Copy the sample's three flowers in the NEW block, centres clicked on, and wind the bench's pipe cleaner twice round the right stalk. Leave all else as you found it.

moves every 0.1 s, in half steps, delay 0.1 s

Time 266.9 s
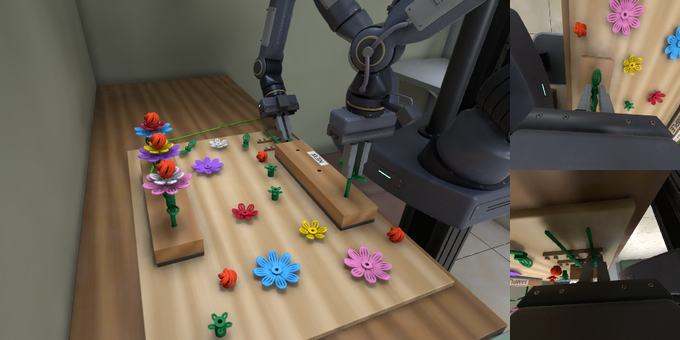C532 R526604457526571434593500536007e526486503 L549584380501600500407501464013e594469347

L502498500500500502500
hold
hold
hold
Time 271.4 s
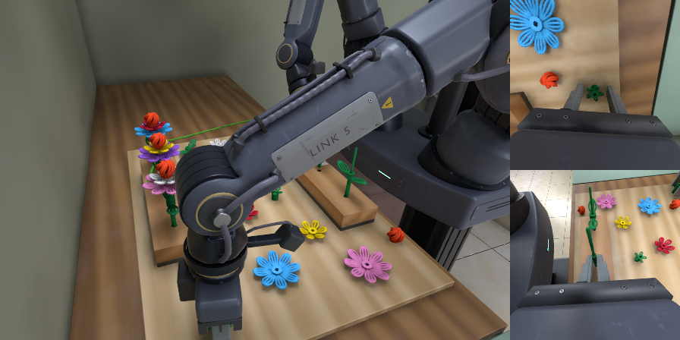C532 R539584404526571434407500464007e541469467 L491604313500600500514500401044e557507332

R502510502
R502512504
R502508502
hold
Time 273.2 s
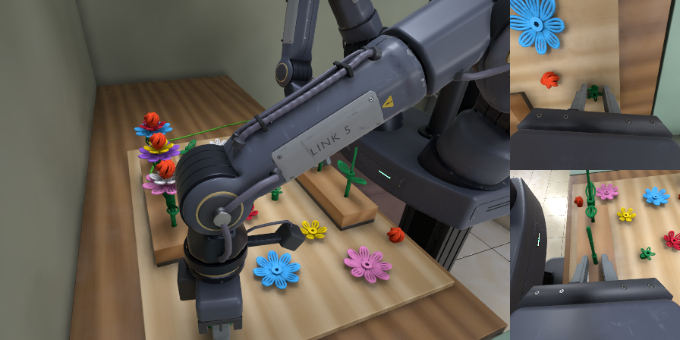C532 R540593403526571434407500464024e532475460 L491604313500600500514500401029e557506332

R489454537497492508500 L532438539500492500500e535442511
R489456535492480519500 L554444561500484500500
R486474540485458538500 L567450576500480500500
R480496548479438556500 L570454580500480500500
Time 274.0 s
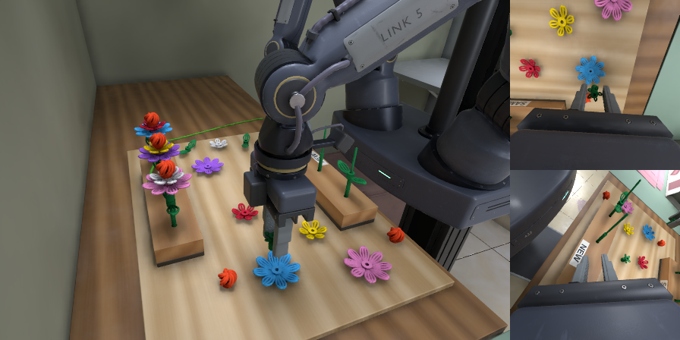C532 R532585420526571434450451428024e538470477 L511584337499600500534500406029e575480342

R479506556474426569500 L572454582502480498500
R479506554474426569500 L570456580502480498500
R479506552474426569500 L570456580500480500500
R477506554474426569500 L572456582500480500500
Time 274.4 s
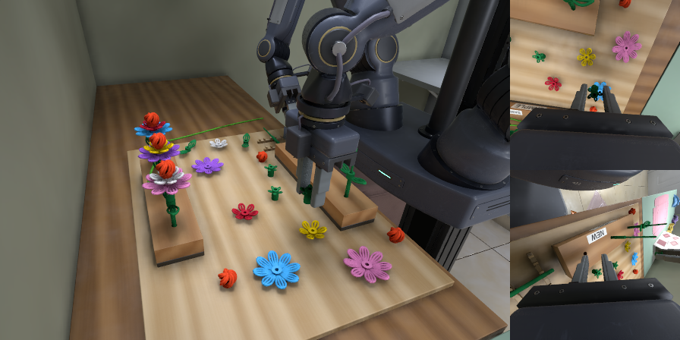C532 R528586432526571434518429431024e537472485 L525575353500600500547500412029e588470350

R479506554474428567500e494510525 L570456580500480500500
R479506554474428569500 L567458576502480498500
R479506552474426569500 L556466563502484498500
R479506552474426569500 L541474546502488500500
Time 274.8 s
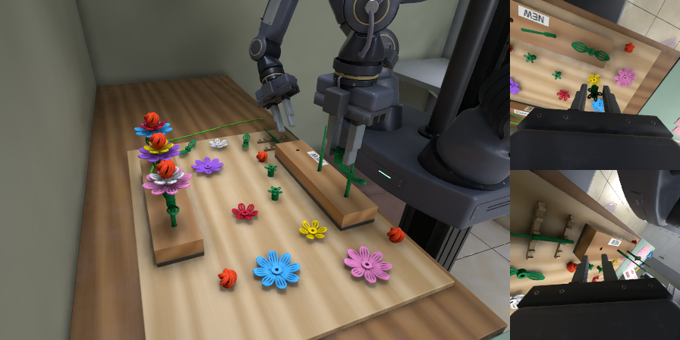C532 R523588443526571434578444471024e536474492 L540567370500600500559500419029e603464354

R479508552474428567500 L523486526500494500500
R481512550476432565500
R487530535482452546500
R494542521491472527500
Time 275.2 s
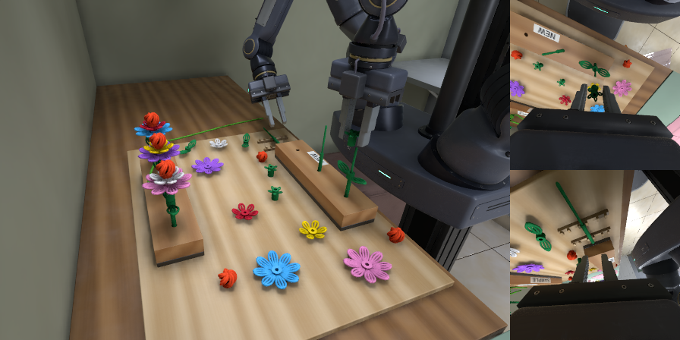C532 R518590454526571434596487524024e535477498 L545563377500600500564500423029e608463355

R499530508497488512500
R502510502
hold
hold
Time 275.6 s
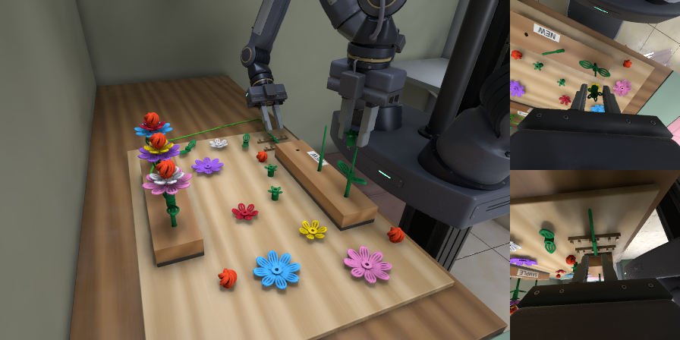C532 R517596457526571434593500537024e530481501 L545563376500600500563500423029e608463355

hold
hold
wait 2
R503516494 L511502507
R505532489 L519504512
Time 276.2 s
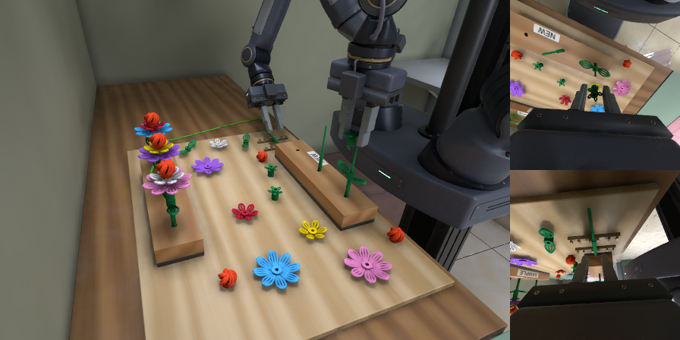C532 R517596457526571434593500536024e530481501 L545563376500600500563500423029e608464355

R507540487 L522504516
R507534489 L519504514
R505520493500502500500 L513506509
R504508498500500500476 L508508503
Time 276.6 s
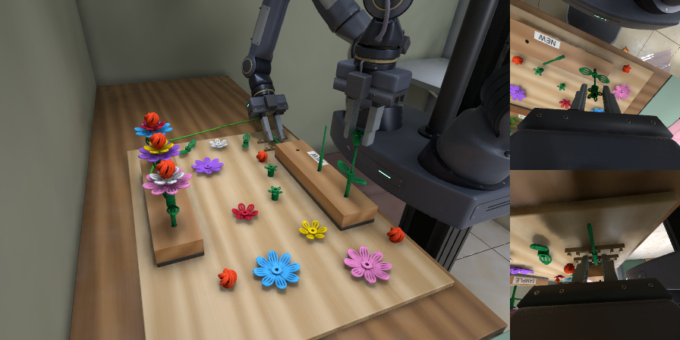C532 R518603454526571434593500536024e525486501 L549564380500600500563500423029e610463355

R502500500500500500500 L504512500
L502516500
L502512500
hold
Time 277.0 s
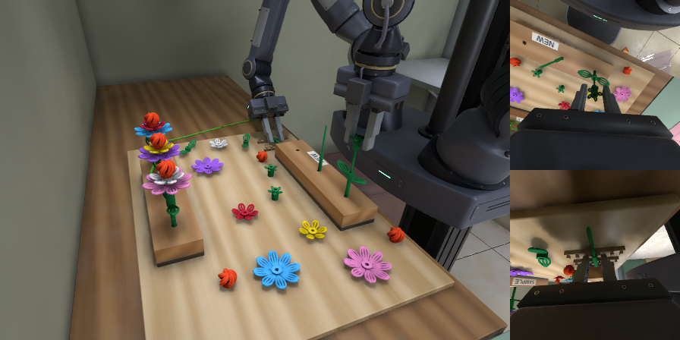C532 R518604454526571434593500536014e524487502 L549567380500600500563500423029e609463355

hold
hold
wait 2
L502524500
L502548500
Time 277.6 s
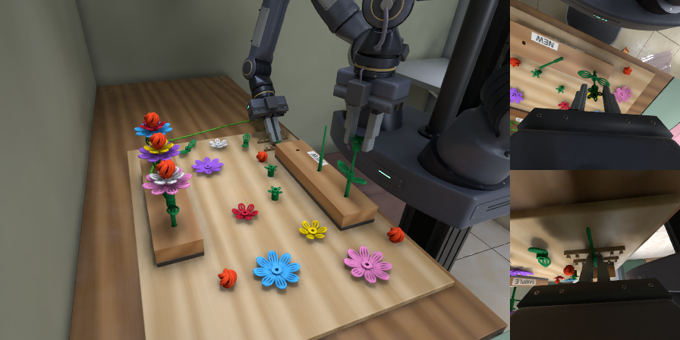C532 R518604454526571434593500536007e524487502 L549567380500600500563500423029e608463355

L502560500
L502552500500500500515
L504534500
hold
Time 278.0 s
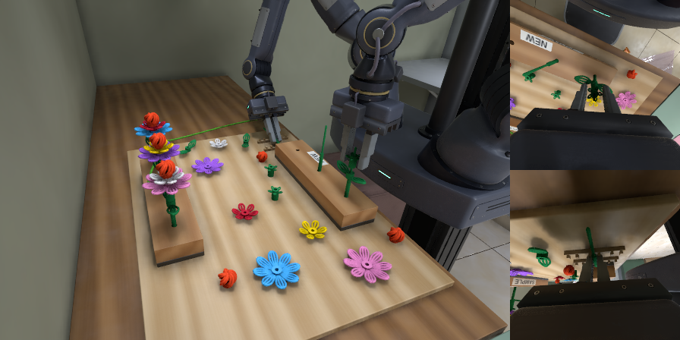C532 R518604454526571434593500536007e524487502 L549578380500600500563500423029e599464357

hold
hold
hold
hold
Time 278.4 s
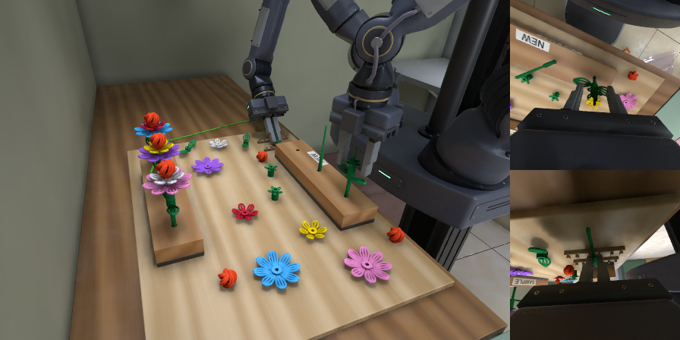C532 R518604454526571434593500536007e524487502 L549580380500600500564500423044e598464357

hold
R502470500 L502472498
R502442500502506496500 L501442494500504500540
R505430493508524477500 L504416478500514502540
R509440487516546456500e543456470 L504416455500528500540
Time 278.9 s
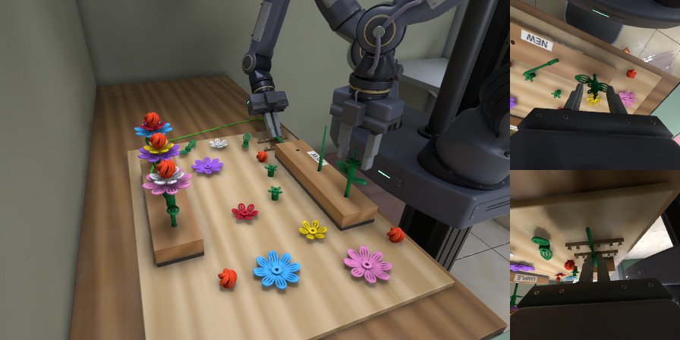C532 R518598454525571434594499535007e528483501 L549574379500600500563500422044e603464356

R510458483523562442500e529466467 L501444424500548500540
R512474483526572433500 L500484398500564500535
R512484483527576429500 L502522389500570500500
R512486483525574429500 L502546397500566500500
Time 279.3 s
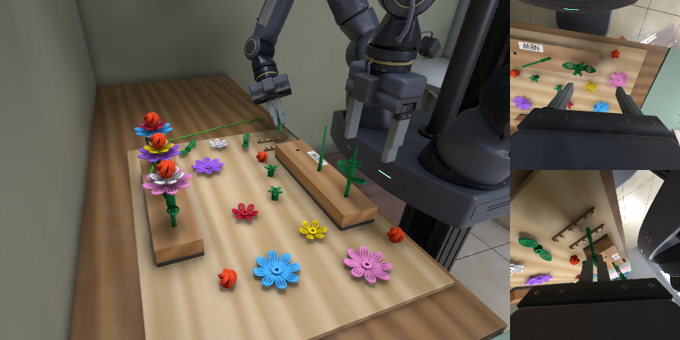C532 R520589451525571434592461493007e535475495 L549563365499600500536501407088e615464352

R515486485525576429500 L503570409498560500500
R513486485526574431500 L503586425498548500500
R513486485528574431500 L503600447498534500500
R512486483527576429500 L503604466498522500500
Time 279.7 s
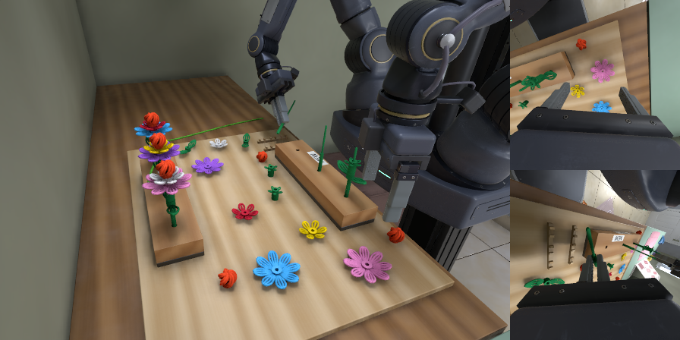C532 R522586448525571434546431444007e538473491 L549576347500600501495501400094e608466349

R512488483526574431500 L503588488
R513486485526574431500 L502566498500504500500
R513486485525574429500e512488475 L502536502
R513486485526574431500e512490475
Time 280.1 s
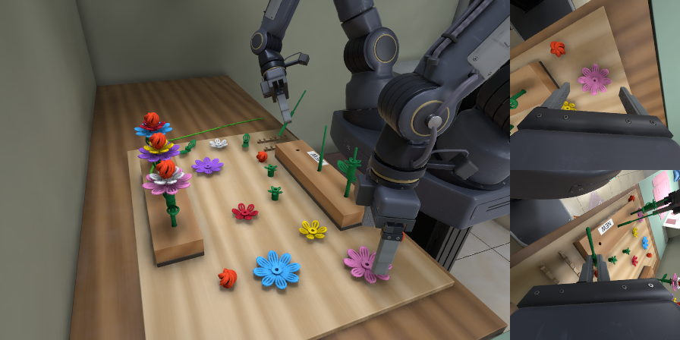C532 R524584444526571434475439425007e540470487 L550594342501600500485501401094e593471344

R514486483526574431500
R513486485526572433500
R511488487521560444500
R507490489516546456500
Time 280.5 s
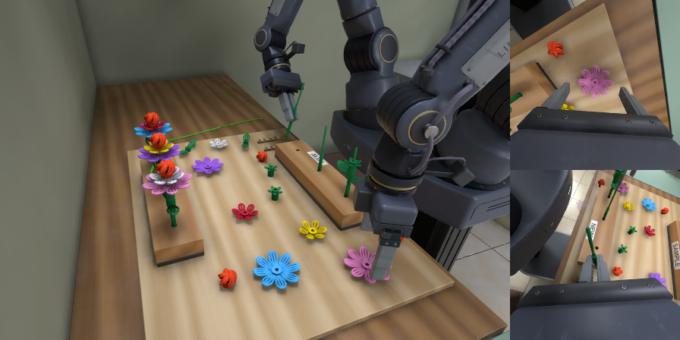C532 R527581441526571434419478445007e543468483 L550596342500600500485501401094e592471343

R506496495508524477500
hold
hold
R502498500500500500500
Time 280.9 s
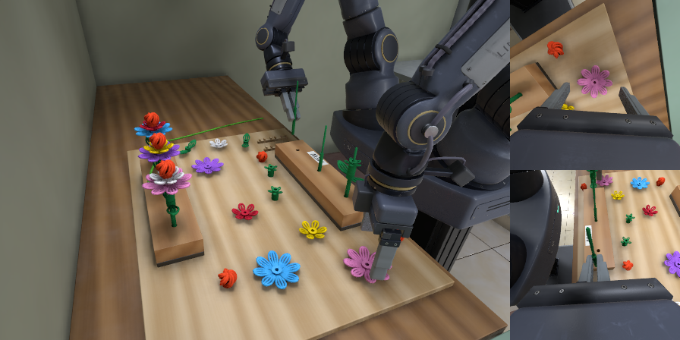C532 R527580440526570434407500463007e545467482 L550596342500600500485500401094e592471343

hold
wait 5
R505504485 L502518500500498502500
R507510471 L502538500
R508514461 L502548500500496500500
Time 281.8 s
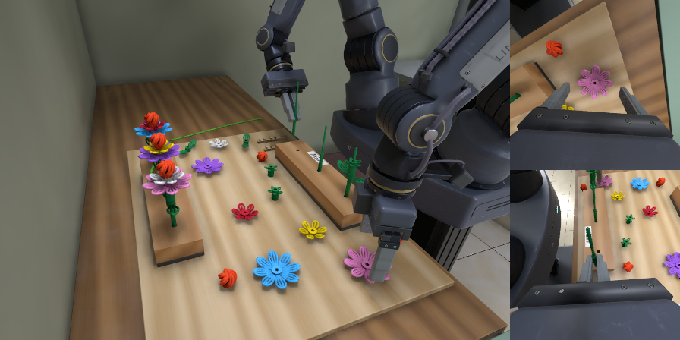C532 R528581438526570434407500463007e544467481 L550598342500600500486500401094e591472343

R508512461 L502540502
R511512463 L502524502498498500500
R509510467 L504508502498500500483
R506510481
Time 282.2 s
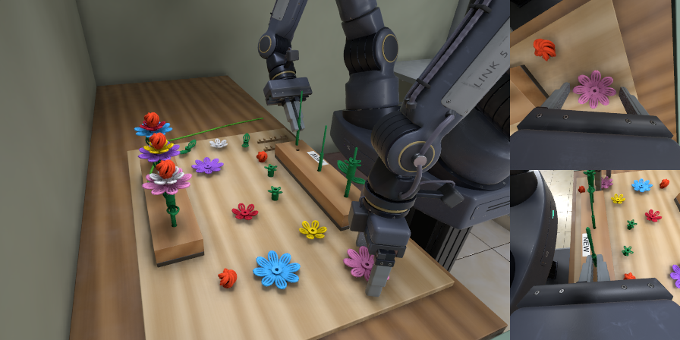C532 R530584430526571434407500463007e541469477 L550605342500600500487500401094e583476342

R503508492 L502498500
R500512500
R500512502
R502508502
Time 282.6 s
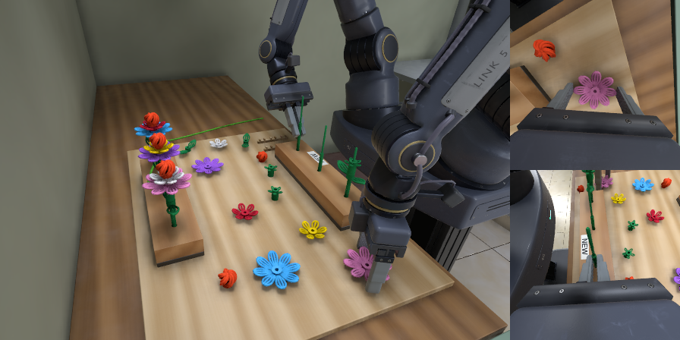C532 R530586428526570434407500463007e538470475 L550605342500600500487500401081e583475342

R502502502
hold
hold
R502512500
R502524500
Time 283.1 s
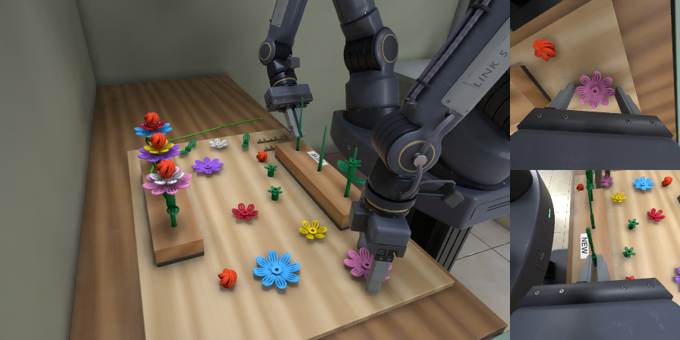C532 R530587428526570434407500463007e537471474 L550605342500600500487500401077e583475342

R502530500
R502526502500500500517
R502516502
hold
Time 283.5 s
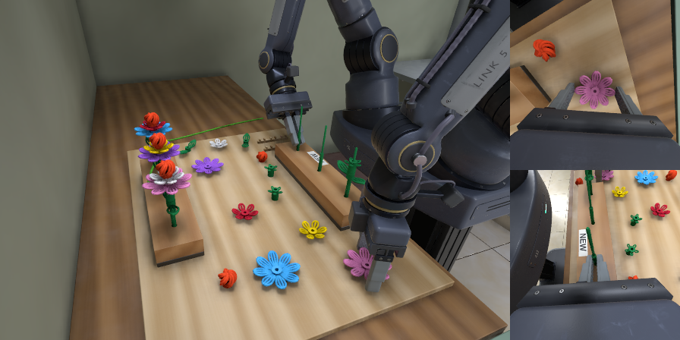C532 R530592428526570434407500463007e531474472 L550605342500600500487500401077e583475342

hold
hold
hold
hold
